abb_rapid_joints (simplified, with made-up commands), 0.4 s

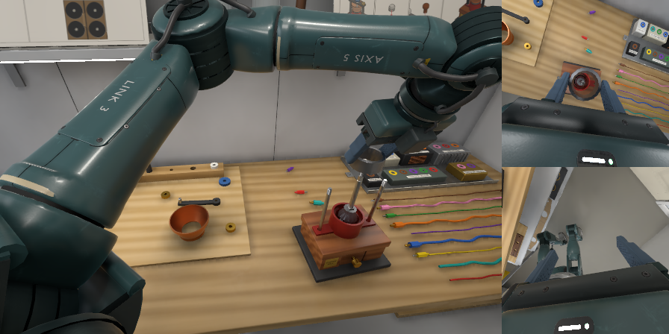R joints -3 117 35 124 -51 98 -134, 291 -299 1080, 0 0 -100, 0 -100 0, 110. L joints 114 14 -99 86 -92 101 114, 519 82 1030, 33 34 -88, 73 -69 0, 57. Torso joints 314. Base. Head 35 35. Camera 102 50 1258, 67 46 -58, 57 -82 0
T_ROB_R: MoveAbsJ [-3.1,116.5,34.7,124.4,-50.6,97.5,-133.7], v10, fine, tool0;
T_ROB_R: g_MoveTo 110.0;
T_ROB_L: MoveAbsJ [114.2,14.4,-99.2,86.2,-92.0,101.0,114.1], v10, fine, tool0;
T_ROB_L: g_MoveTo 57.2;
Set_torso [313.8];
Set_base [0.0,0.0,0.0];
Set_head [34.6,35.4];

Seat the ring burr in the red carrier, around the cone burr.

T_ROB_L: MoveAbsJ [113.7,14.5,-99.5,86.7,-92.5,100.5,114.5], v20, fine, tool0;
T_ROB_L: g_MoveTo 47.4;
